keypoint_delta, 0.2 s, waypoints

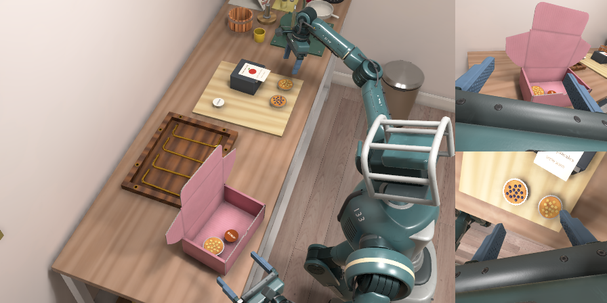R 250 1256 1478, -18 98 -7, -26 2 96, 87. L 31 1206 582, -64 7 76, 76 5 64, 110. Base. Camera 1436, 0 77 63, 100 0 0

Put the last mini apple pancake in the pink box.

R495543522498501503505499505 L500500500 B500500500
